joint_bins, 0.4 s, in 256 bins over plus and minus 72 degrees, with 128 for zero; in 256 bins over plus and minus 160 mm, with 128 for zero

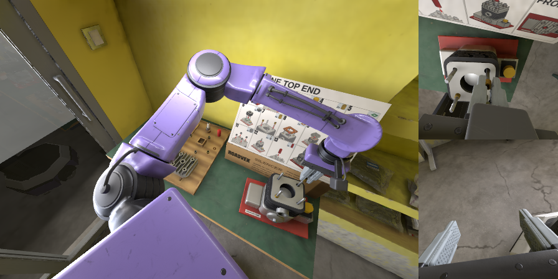R joints 16 27 53 51 -59 -52 36, -100 -287 486, -82 0 -57, 0 100 0, 94. L joints 116 17 69 92 -38 -92 114, 483 13 1037, 0 0 -100, 32 -95 0, 10. Torso joints 778. Base. Head 48 50. Camera 102 57 1489, 43 47 -77, 74 -68 0

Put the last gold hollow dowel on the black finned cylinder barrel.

128 128 128 128 128 128 128 255 124 128 126 129 122 132 127 0 128 128 128 128 128 128
